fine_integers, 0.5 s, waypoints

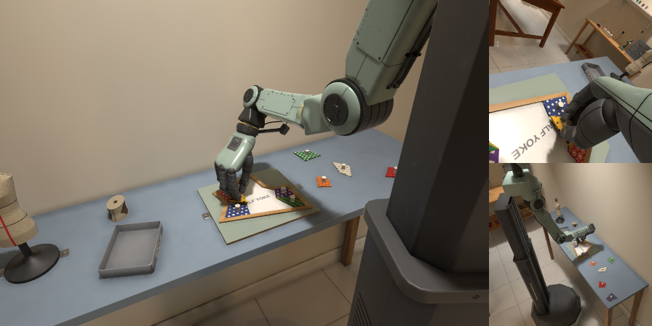R 369 299 44, 0 0 -100, -75 66 0, 5, tips 20 44 148, 31 70 150, 8 66 149, -13 48 77. Base. Camera -335 251 552, 86 3 -51, 1 -100 -5
36890,29925,4379,-12982,28602,4,478,1956,4412,14836,3073,7003,14983,826,6596,14937,-1346,4840,7657,0,0,0

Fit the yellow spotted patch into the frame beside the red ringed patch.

36854,30010,3411,-12356,28879,2,345,1973,4473,14887,3055,6911,14960,827,6571,14918,-1349,4839,7716,-2,0,0
